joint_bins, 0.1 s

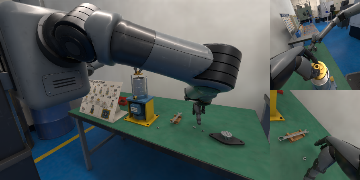R joints 38 64 -61 83 69 -30 7, 635 -350 76, -1 0 -100, 93 37 -1, 71, tips 17 -13 122, 29 105 124, 6 44 75, -13 40 66. L joints 59 21 -20 76 85 -101 -19, 581 13 350, -40 -8 -91, -20 98 0, 6, tips 17 -30 123, 25 -59 125, 6 -45 64, -14 -43 56. Torso joints 681. Base. Camera -94 -499 456, 74 61 -27, 62 -78 -8

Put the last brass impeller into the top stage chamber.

128 128 128 128 128 128 128 189 128 128 128 128 128 128 128 128 128 128 128 128 127 128 128 128 128 129 127 0 128 128 128 128 128 128 128 128 128 128 128 128 128 128 128 128
